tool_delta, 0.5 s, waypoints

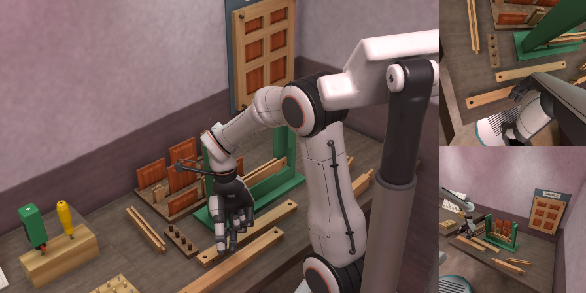R -40 1006 1042, -2 73 -69, 17 68 72, 66, tips 22 23 177, 34 110 178, 9 110 178, -14 57 94, -30 56 84. Base. Camera 1133, -3 55 83, 100 5 0

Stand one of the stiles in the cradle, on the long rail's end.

R514508512497525563499t500500500i500500500m500500500r500500500l501500500
